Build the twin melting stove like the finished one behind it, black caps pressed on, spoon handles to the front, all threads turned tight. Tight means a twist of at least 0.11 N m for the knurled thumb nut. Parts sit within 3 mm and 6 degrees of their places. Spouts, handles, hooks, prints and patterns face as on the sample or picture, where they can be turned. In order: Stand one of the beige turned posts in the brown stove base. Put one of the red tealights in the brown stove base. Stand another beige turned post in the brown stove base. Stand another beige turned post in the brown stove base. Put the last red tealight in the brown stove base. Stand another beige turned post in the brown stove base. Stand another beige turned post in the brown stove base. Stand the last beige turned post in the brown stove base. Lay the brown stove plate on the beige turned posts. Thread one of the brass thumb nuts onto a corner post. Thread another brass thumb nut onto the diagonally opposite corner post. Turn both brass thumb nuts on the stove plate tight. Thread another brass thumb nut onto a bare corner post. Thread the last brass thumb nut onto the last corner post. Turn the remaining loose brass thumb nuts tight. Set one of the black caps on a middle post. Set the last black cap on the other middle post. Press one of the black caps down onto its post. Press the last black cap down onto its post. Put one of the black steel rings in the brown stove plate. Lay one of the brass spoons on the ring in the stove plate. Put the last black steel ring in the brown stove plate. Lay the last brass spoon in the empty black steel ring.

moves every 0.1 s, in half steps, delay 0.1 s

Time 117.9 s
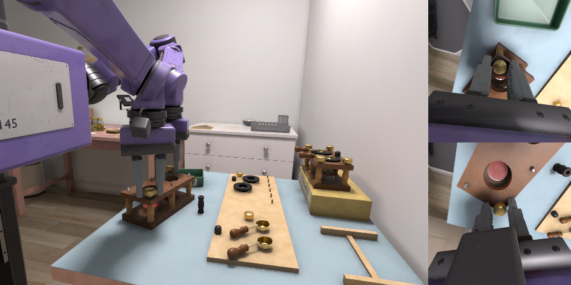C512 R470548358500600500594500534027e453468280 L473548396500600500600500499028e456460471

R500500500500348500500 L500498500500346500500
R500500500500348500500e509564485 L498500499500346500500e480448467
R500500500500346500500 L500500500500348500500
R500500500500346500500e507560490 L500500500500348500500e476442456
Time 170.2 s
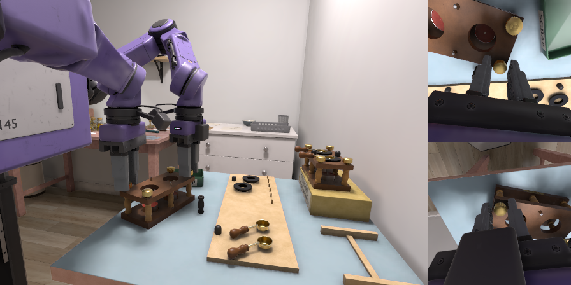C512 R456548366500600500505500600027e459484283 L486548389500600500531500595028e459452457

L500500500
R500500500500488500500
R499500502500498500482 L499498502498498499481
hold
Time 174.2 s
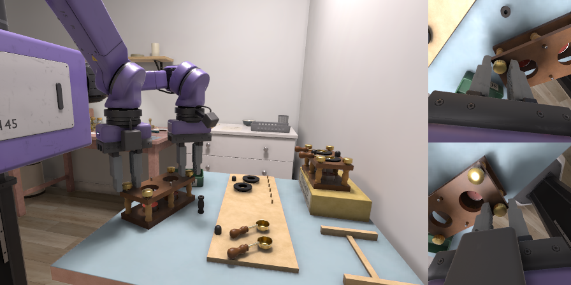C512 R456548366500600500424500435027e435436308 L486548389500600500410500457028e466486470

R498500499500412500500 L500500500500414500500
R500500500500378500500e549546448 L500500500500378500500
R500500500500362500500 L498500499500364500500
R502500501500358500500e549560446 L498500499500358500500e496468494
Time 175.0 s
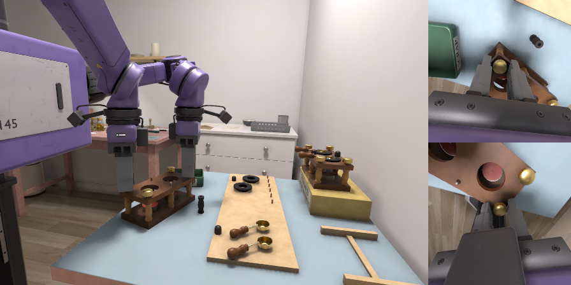C512 R456548366500600500535500406027e447449295 L486548389500600500509500400028e465478469

R500500500500356500500 L500500500500356500500e494462489
R500500500500358500500 L500500500500356500500
R500500500500356500500e527566471 L500500500500356500500e495462487
R500500500502356501500 L500500500500356500500
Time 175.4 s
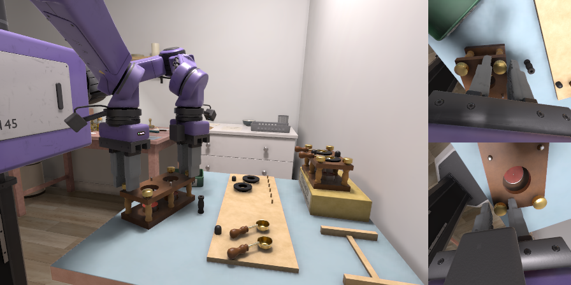C512 R456548366500600500591500459027e452459289 L486548389500600500577500436028e464472467

R500500500502356501500e523568475 L500498500499356502500e492462485
R500500500500358500500 L500498500499356502500
R500500500500358500500e517564483 L500498500499356502500e490456480
R500502500501356498500 L500500500502356501500
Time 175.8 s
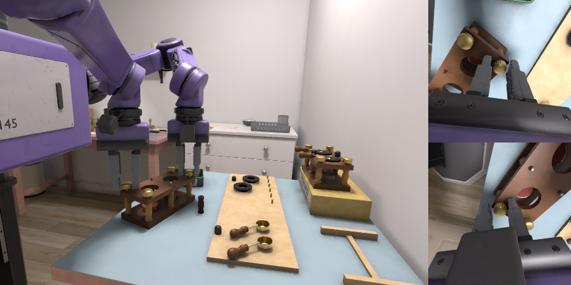C512 R456548366500600500594500535027e456470285 L486548389500600500600500510028e463466465

R500502500500356500500e513568486 L500500500502356501500e488454473
R500500500500356500500 L500500500502356501500
R500500500500356500500e509564491 L500500500500356500500e483452470
R500500500500356500500 L499500502500358500500
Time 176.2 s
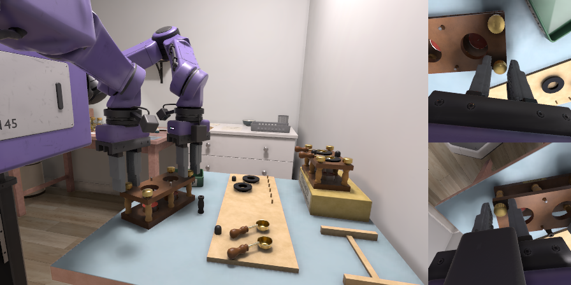C512 R456548366500600500541500591027e458480283 L486548388500600500563500577028e461458460

R500500500500364500500e506562492 L500500500500364500500e481452465
R500500500501400498500 L500498500500400500500
R500500500 L500498500500442500500
R500500500500478500500
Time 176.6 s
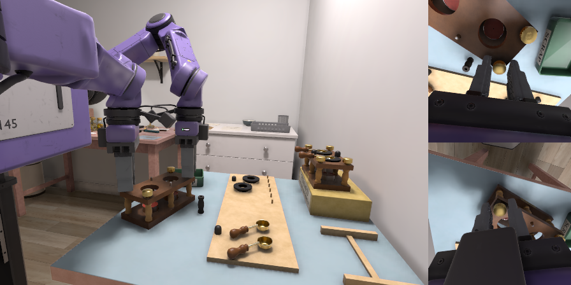C512 R456548366500600500474500597027e459489282 L486548389500600500500500600028e458450455

R500500500500494500481 L499500502500494500482
hold
hold
hold
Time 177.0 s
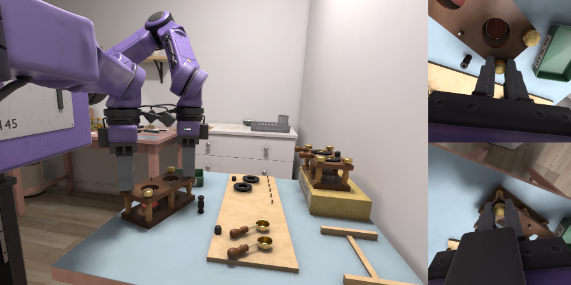C512 R456548366500600500469500595018e459490282 L486548389500600500495500600019e458449454

R500500500500508500500 L501500498500508500500
R498500499500544500500 L501500498500544500500
R498500499500586500500e497464501 L500500500500586500500e515536529
R498500499500622500500 L500500500500622500500
R500500500500638500500e494444504 L500500500500638500500
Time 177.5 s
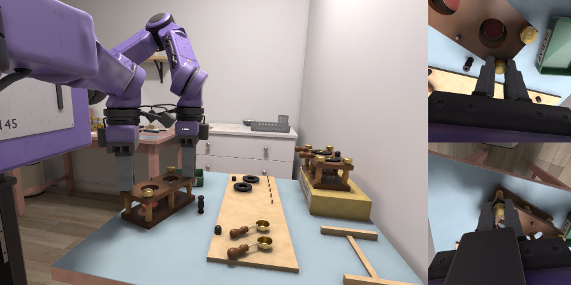C512 R456548366500600500479500598018e459487282 L486548389500600500505500600019e459451456

R500500500500642500500 L500500500500642500500
R500500500500644500500e491442509 L500500500500644500500e516554532
R500500500500644500500 L500500500498644499500
R500500500500644500500e487442514 L500500500498644499500
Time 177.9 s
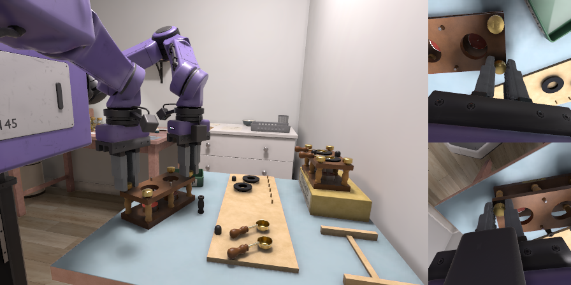C512 R456548366500600500550500587018e458478283 L486548389500600500571500571019e462459461

R500500500500644500500 L500500500498642499500
R500500500500644500500e484440519 L500500500500642500500e510548520
R500502500500644500500 L500502500500644500500
R500502500498642499500e480440524 L500500500500644500500
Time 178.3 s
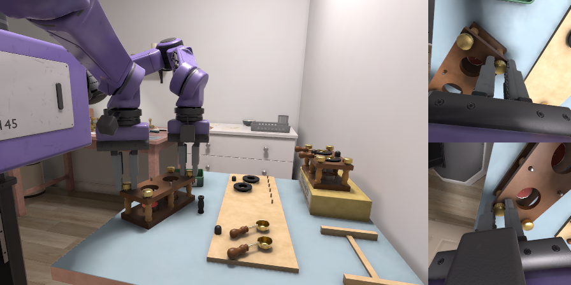C512 R456548366500600500597500526018e455468286 L486548389500600500600500500019e463466465

R500502500498644499500 L500500500500644500500
R500502500499644502500e475440530 L500502500500644500500e507544514
R500502500500644500500 L498502499500644500500
R500502500500644500500e469440534 L497502501498644499500
